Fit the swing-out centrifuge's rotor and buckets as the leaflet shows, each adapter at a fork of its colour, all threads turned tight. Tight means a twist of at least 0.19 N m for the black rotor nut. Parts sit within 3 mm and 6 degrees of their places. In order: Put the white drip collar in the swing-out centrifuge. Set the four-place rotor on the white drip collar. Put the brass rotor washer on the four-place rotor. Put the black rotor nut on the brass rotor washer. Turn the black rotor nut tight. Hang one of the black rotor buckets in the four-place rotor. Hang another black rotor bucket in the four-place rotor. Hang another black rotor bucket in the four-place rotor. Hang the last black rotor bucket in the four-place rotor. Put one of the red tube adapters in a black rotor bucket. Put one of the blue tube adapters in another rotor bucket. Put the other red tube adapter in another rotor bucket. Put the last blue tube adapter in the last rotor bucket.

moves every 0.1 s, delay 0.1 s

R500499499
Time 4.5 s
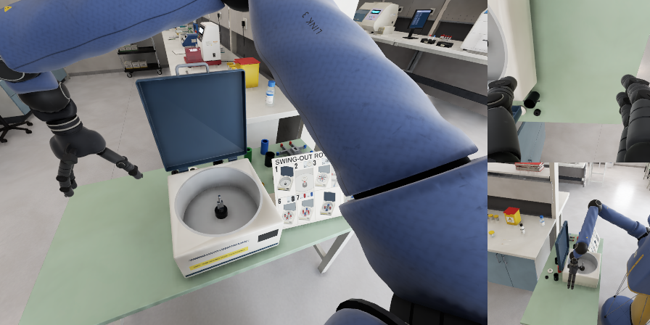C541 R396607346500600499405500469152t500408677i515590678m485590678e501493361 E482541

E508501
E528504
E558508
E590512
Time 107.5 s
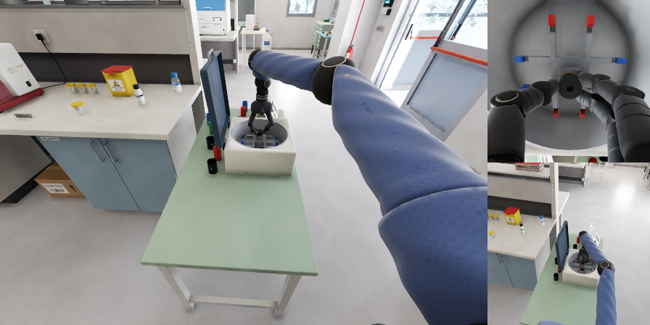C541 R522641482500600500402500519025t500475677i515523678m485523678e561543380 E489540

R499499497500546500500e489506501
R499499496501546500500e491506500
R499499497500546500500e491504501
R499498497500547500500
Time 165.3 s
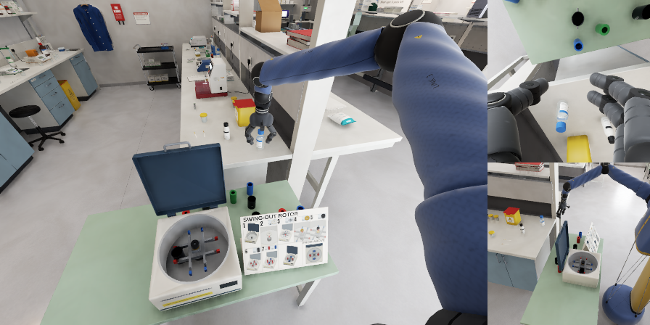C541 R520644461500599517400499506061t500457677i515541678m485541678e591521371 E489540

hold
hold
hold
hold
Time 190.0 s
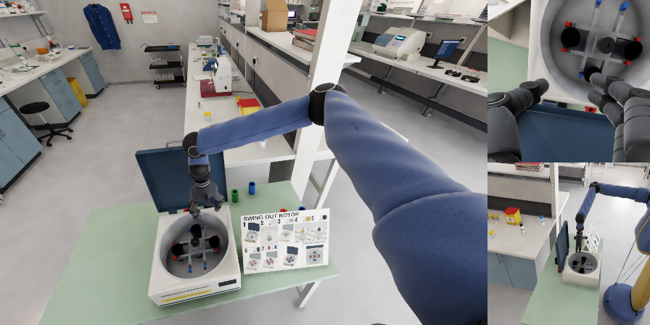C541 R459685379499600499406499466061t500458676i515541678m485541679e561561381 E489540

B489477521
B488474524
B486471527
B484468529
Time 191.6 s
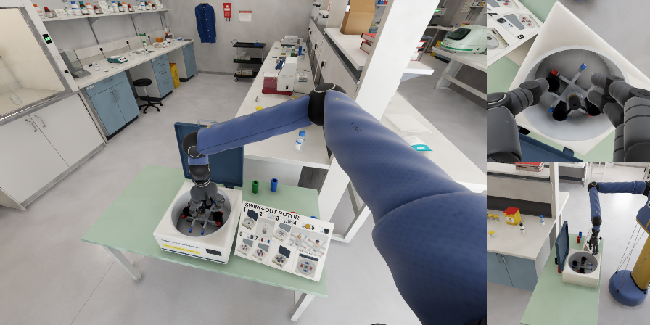C541 R459685379499600499406499466061t500458676i515541678m485541679e561561381 E489540

B474442552
B473441553
B473440554
B473439555
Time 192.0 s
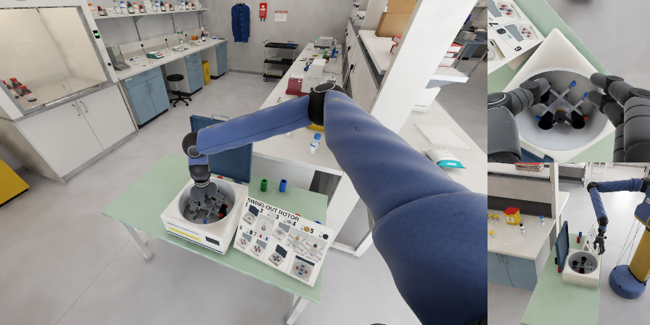C541 R459685379499600499406499466061t500458676i515541678m485541679e561561381 E489540

B472439556
B472439556
B473438555
B473438555
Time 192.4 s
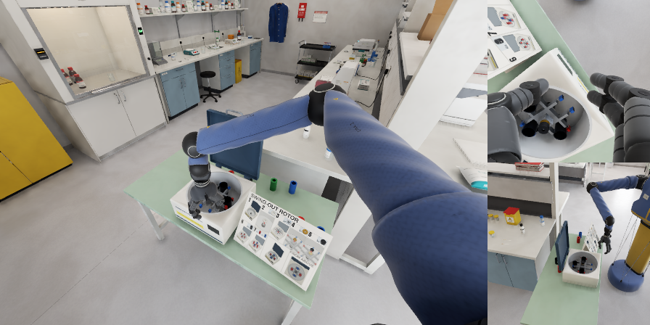C541 R459685379499600499406499466061t500458676i515541678m485541679e560561381 E489540

B472438556
B472439555
B473440554
B473440554
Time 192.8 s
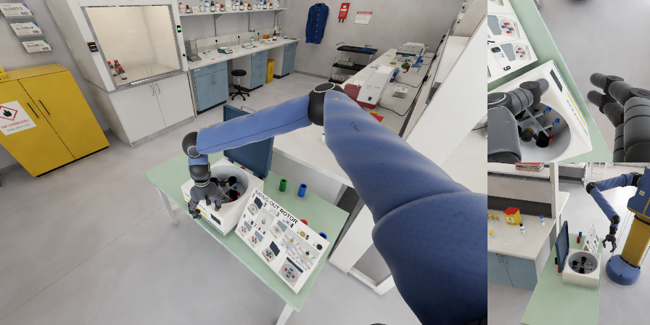C541 R459685379499600499406498466061t500458676i515541678m485541679e560561381 E489540

B473441554
B474442553
B475443551
B475445550
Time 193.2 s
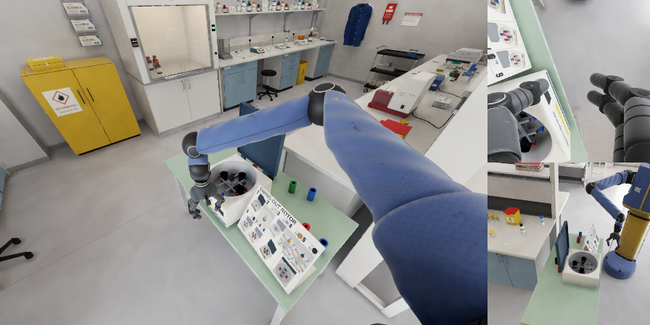C541 R458685379499600499406499466061t500458676i515541678m485541679e560561381 E489540

B475446549
B476448547
B477450545
B478451544
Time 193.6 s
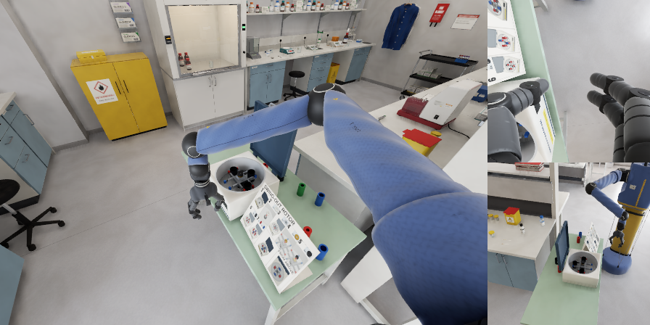C541 R458685379499600499406499466061t500458676i515541678m485541679e560561381 E489540

B479453542
B480456540
B480458538
B481461536
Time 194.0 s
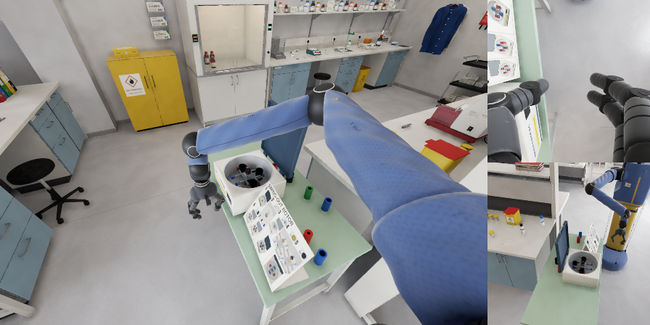C541 R458685379499600499406498466061t500458676i515541678m485541679e560561381 E489540

B483464533
B484466531
B485468529
B486471526
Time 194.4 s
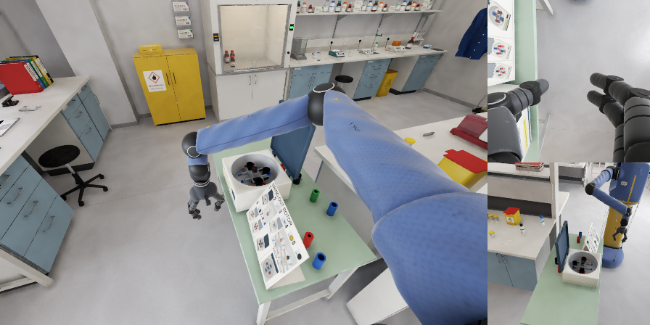C541 R458685379499600499406499466061t500458676i515541678m485541679e560561381 E489540

B488475523
B489478521
B491480518
B492483515
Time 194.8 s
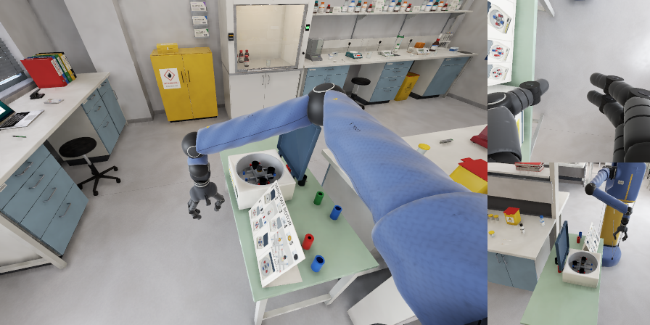C541 R458685379499600499406498466061t500458676i515541678m485541679e559561381 E489540

B493487512
B495490509
B497493506
B498496504
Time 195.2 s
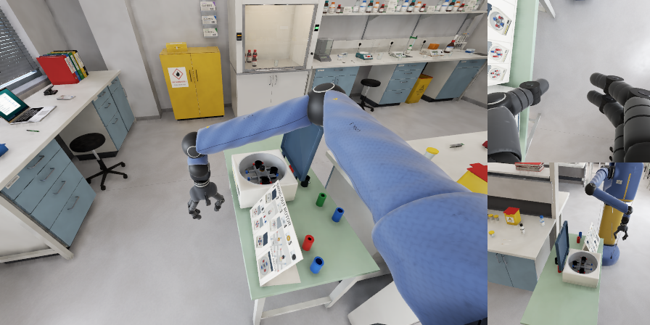C541 R458685379499600499406498466061t500458676i515541678m485541679e560561381 E489540

hold
hold
hold
B500499501
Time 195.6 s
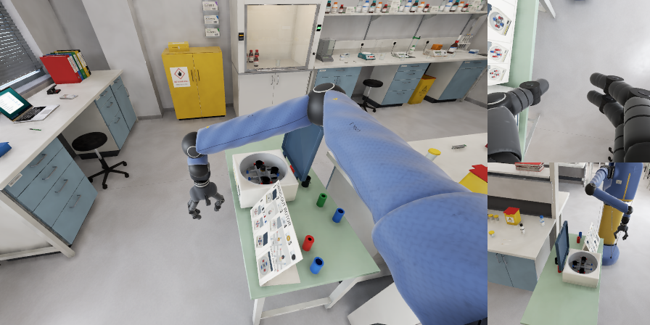C541 R458685379499600499406499466061t500458676i515541678m485541679e560561381 E489540

B500494505
B499487510
B499480516
B499473522
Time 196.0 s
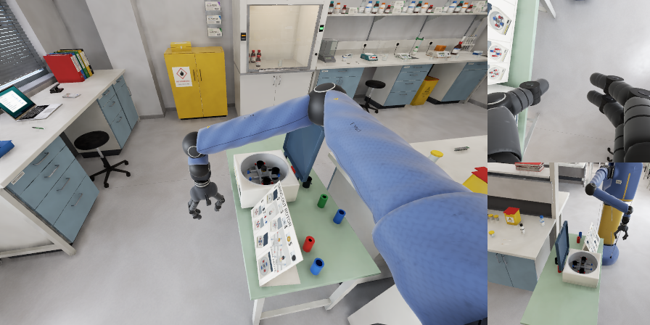C541 R459685379499600499406499466061t500458676i515541678m485541679e562561381 E489540

B498466527
B498460531
B498456535
B498452538
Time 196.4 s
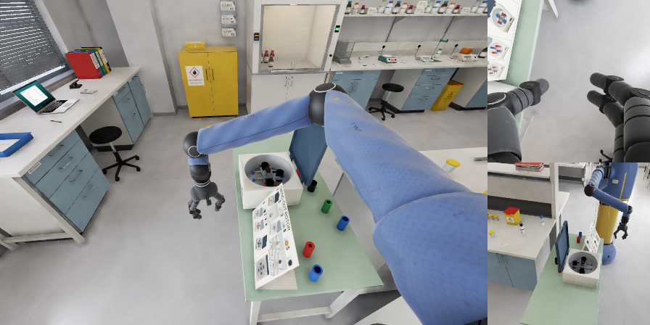C541 R459685379499600499406499466061t500458676i515541678m485541679e561561381 E489540

B499448541
B499446543
B498445544
B498445543
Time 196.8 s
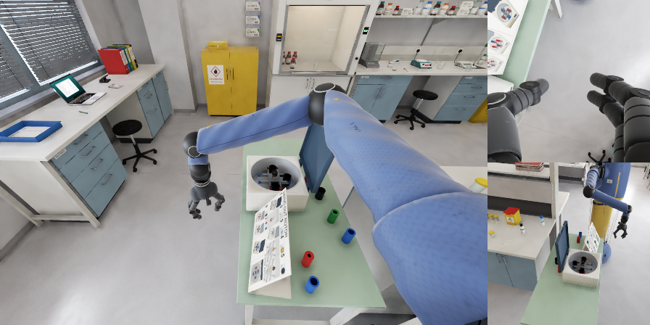C541 R459685379499600499406498466061t500458676i515541678m485541679e561561381 E489540

B498446543
B499448541
B499450539
B498455536
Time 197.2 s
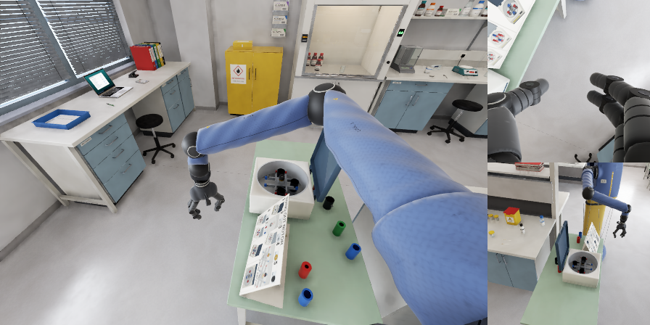C541 R458685379499600499406498466061t500458676i515541678m485541679e560561381 E489540

B498460532
B499465527
B499471522
B499478517
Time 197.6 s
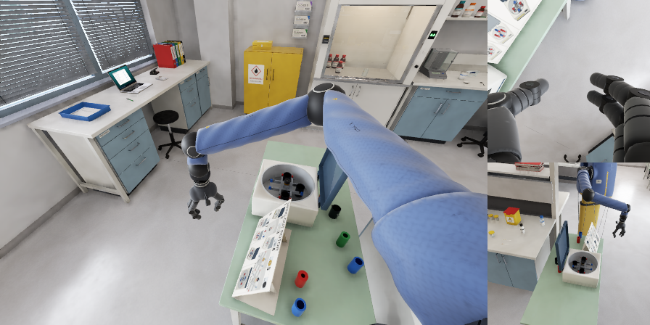C541 R458685379499600499406498466061t500458676i515541678m485541679e559561381 E489540

B499486512
B499493506
hold
hold
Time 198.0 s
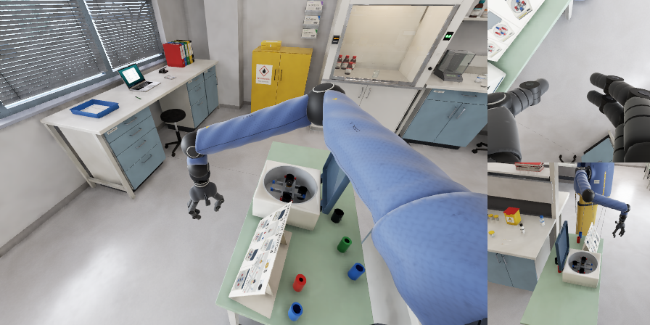C541 R458685379499600499406498466061t500458676i515541678m485541679e559561381 E489540

hold
hold
R508493502500498500500
R515486505500496499500
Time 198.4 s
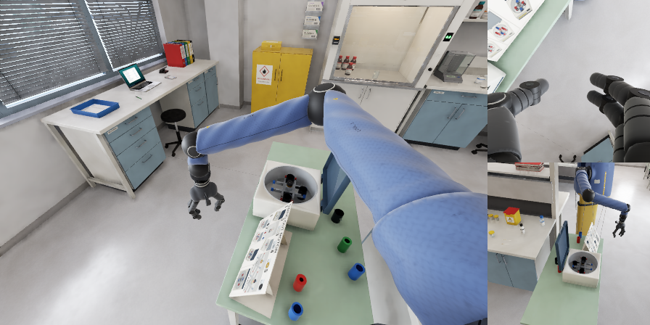C541 R459685379499600499406499466061t500458676i515541678m485541679e560561381 E489540

R524479508499494499500
R532475509499492499500e525470497
R538472511499490499500e528457496
R541471511498489499500e534465494
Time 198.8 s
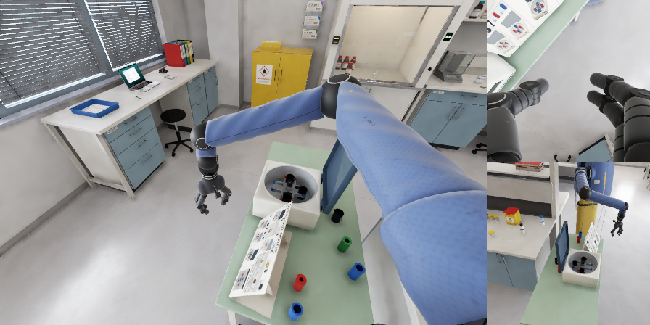C541 R469677383500600499409499458061t500458676i515541678m485541679e569551380 E489540

R544472511498490499500e537475492
R547477508498490498500e540481490
R548478506498490499500e542483488
R549483502498490499500e543488487
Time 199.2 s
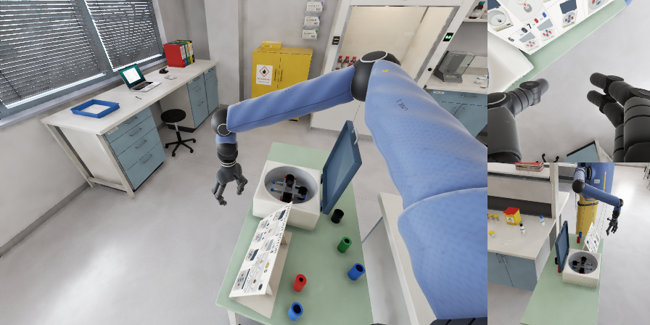C541 R488667388501600497417499444061t500458676i515541678m485541679e586539377 E489540

R551489498499491499500e545492485
R552495494499492499500e547495483
R551501489499493500500e545501482
R549506485499493500500e545505481
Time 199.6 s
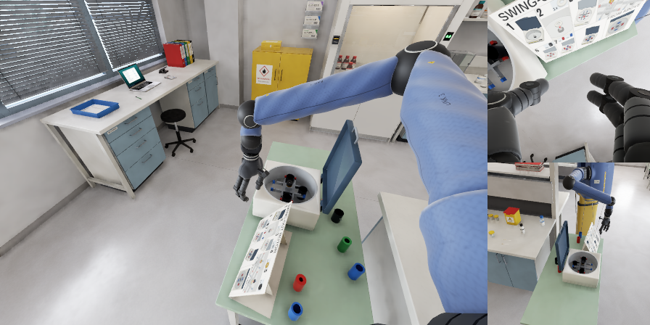C541 R511662388502600496426498433061t500458676i515541678m485541679e606534370 E489540

R548511483499494500500e543507480
R547515482499495500500
R545518480499496500500
R544521478500497501500e545523474
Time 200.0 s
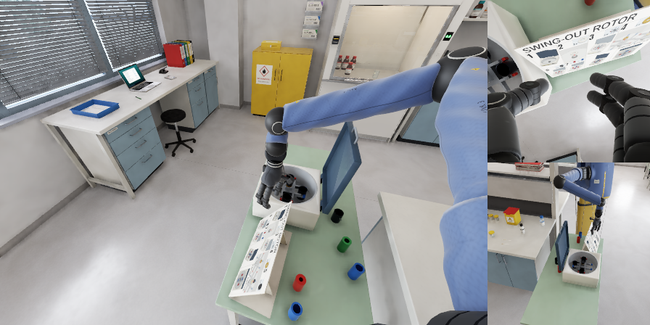C541 R532667382501600495433497426061t500458676i515541678m485541679e626537361 E489540

R543522478500497501500e544525472
R543524477500497501500e540521471
R541524478500497501500
R541525478500497501500
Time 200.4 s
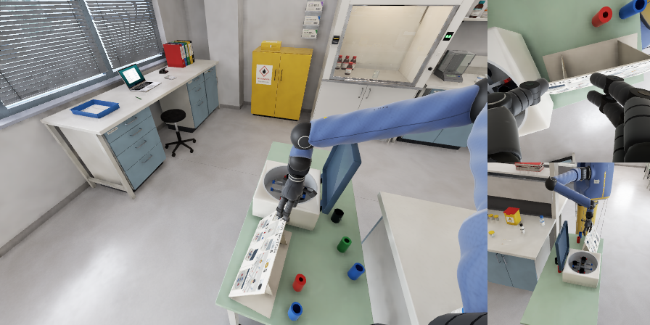C541 R551677373500600494436496423061t500458676i515541678m485541679e644545350 E489540

R541526480500497501500
R541527480500498501500
R541527482501498501500e534514463
R542527483501497501500e531513463
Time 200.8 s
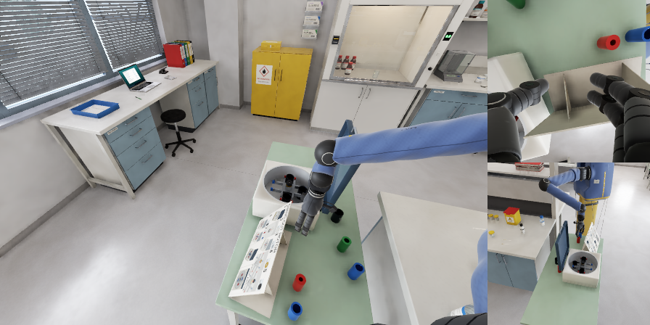C541 R570689365498600494440494420061t500458676i515541678m485541679e660553336 E489540

R542528485501497501500e528513463
R542529487501498502500e528512462
R543528491501498502500
R544528495502497502500
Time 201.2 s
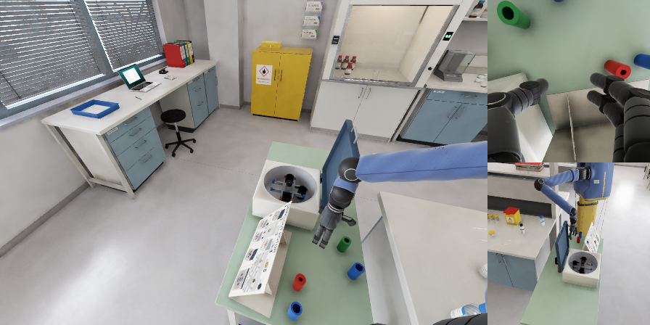C540 R588702359496600495443494418061t500458676i515541678m485541679e672558320 E489540

R544526503502497502500
R544524510502496502500
R542520520502496502500e506502489
R539517528503496502500e502501496
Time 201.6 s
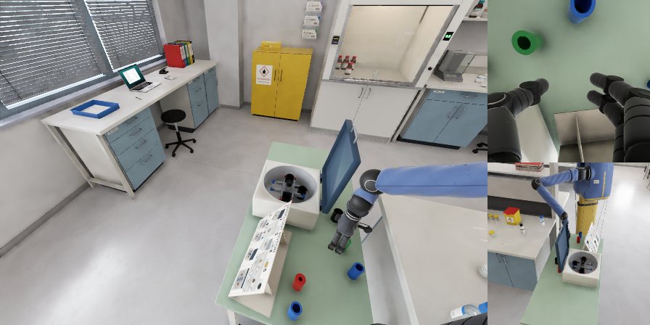C540 R607714361493600496448493415061t500458676i515541678m485541679e679562308 E489540

R535511536503496501500e500508499
R532508539503496501500e499516500
R527504544503495501500e496516505
R524502546503495501500e491510514
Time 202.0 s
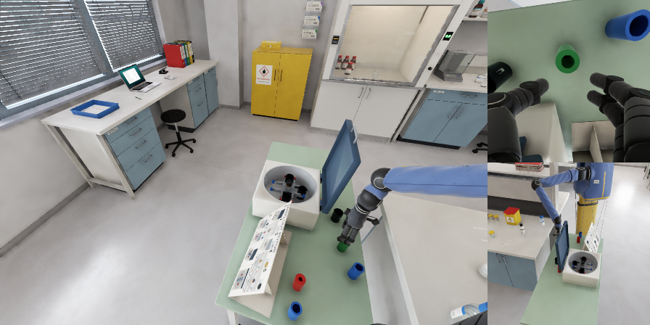C540 R623721377490599499454494412061t500458676i515541678m485541679e679565308 E489540

R520501548503496501500e487504521
R517499549504496501500
R514498546503495500500
R511497541503496500500
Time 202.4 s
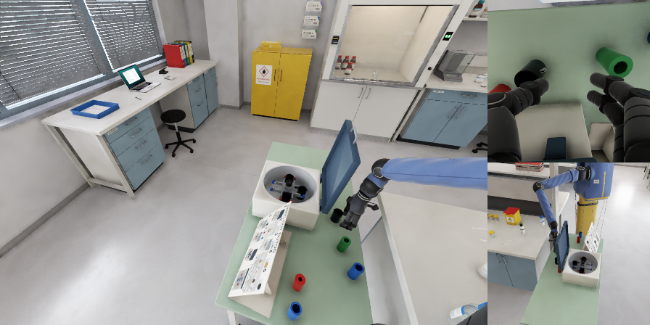C541 R633723398487599502460496408061t500458676i515541678m485541679e674568315 E489540

R507499531503496500500
R504501520502496500500
R501500509
hold
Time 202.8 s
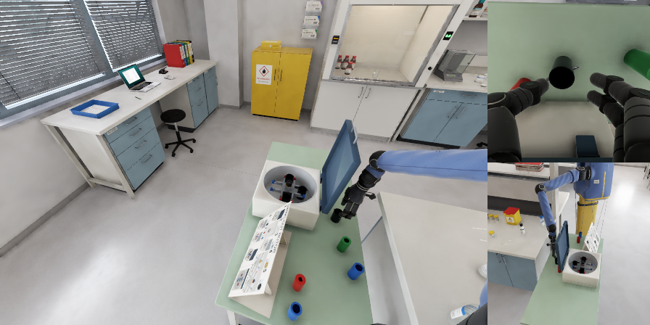C541 R637723412486599503467498406061t500458676i515541678m485541679e669570323 E489540

hold
hold
hold
hold
